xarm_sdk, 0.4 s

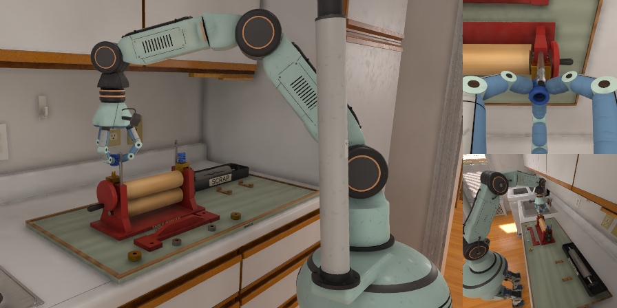R 459 325 192, -1 0 -100, 49 87 -1, 18, tips 0 -18 132, 15 8 132, -15 8 132. Base. Camera -379 868 426, 63 -75 -21, -76 -65 4
arm.set_servo_cartesian([459.2, 324.7, 192.5, -179.6, -0.3, 150.7])
arm.set_gripper_position(109)
arm.move_thumb(0.0, -18.0, 131.8)
arm.move_index(14.6, 8.1, 132.1)
arm.move_middle(-14.8, 7.7, 132.2)
base.move(0.0, 0.0, 0.0)

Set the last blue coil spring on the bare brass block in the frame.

arm.set_servo_cartesian([459.1, 326.2, 188.0, -179.7, -0.2, 150.7])
arm.set_gripper_position(20)
arm.move_thumb(0.0, -14.2, 129.7)
arm.move_index(7.1, 4.6, 128.0)
arm.move_middle(-7.1, 4.5, 128.3)
